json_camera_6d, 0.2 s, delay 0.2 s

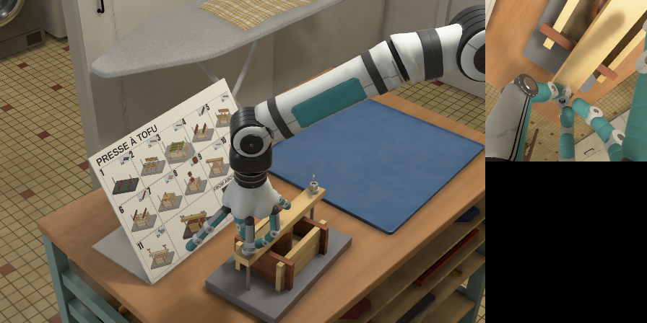R 15 153 1369, 1 81 59, 54 49 -68, 18, tips 0 -19 145, 111 -36 131, 9 12 144, -9 15 145, -112 -36 130. Base. Camera 1086, -1 -81 -59
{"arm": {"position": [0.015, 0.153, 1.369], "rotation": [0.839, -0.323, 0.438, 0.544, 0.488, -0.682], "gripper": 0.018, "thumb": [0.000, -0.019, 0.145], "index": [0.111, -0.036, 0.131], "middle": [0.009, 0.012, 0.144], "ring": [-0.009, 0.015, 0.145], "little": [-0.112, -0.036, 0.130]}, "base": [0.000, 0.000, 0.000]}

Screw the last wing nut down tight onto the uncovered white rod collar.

{"arm": {"position": [0.016, 0.154, 1.366], "rotation": [0.999, -0.036, 0.033, 0.047, 0.585, -0.810], "gripper": 0.001, "thumb": [0.000, -0.013, 0.142], "index": [0.101, -0.033, 0.139], "middle": [0.006, 0.007, 0.143], "ring": [-0.006, 0.009, 0.142], "little": [-0.101, -0.033, 0.139]}, "base": [0.000, 0.000, 0.000]}
